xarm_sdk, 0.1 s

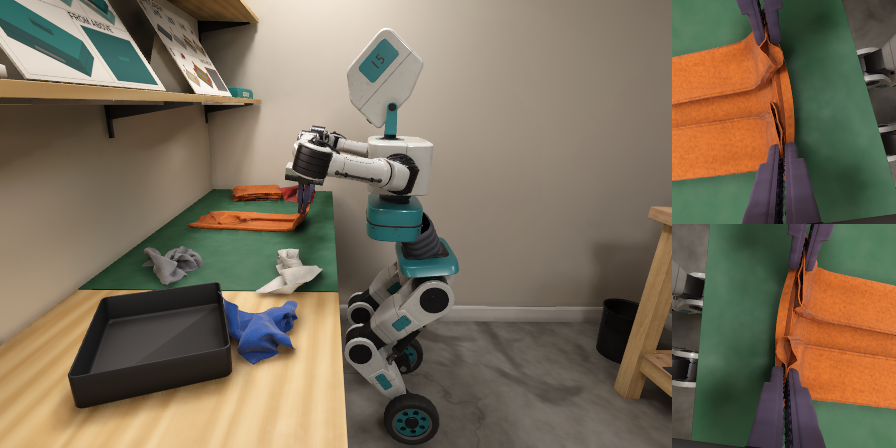R 368 -66 86, 12 25 -96, 99 0 12, 4. L 369 70 84, 12 -25 -96, -99 0 -12, 4. Base. Camera 172 1336 443, 6 -95 -31, -100 -7 2
right.set_servo_cartesian([368.3, -65.7, 85.6, 172.7, -14.3, 91.8])
right.set_gripper_position(24)
left.set_servo_cartesian([369.5, 69.9, 84.1, -172.6, -14.4, -91.8])
left.set_gripper_position(26)
base.move(0.0, 0.0, 0.0)

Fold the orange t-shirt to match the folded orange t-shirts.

right.set_servo_cartesian([385.5, -66.1, 106.4, 171.6, -14.3, 92.1])
right.set_gripper_position(0)
left.set_servo_cartesian([386.1, 70.5, 105.0, -171.5, -14.2, -92.0])
left.set_gripper_position(34)
base.move(0.0, 0.1, 0.0)
